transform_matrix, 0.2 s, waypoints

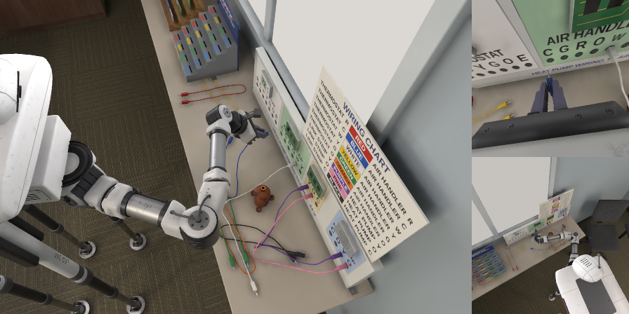R 788 214 891, 68 16 -71, 22 -97 0, 11. Base. Camera 609 -462 1850, 6 52 -85, 99 -12 0
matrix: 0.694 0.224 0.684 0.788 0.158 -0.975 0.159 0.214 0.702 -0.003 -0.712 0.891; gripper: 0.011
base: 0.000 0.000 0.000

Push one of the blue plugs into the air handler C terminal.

matrix: 0.695 0.211 0.687 0.806 0.149 -0.977 0.150 0.211 0.703 -0.002 -0.711 0.881; gripper: 0.000
